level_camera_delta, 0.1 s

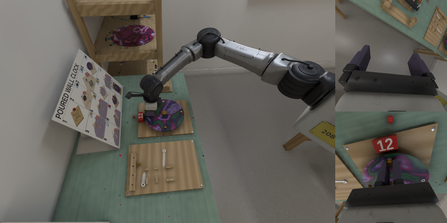R -85 612 479, -12 99 -1, -8 0 100, 12. L 404 385 -182, -59 81 2, -31 -25 92, 94. Base. Camera 659, 0 79 62, 100 -1 0

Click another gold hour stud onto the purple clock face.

R500504500500500500489 B500500500
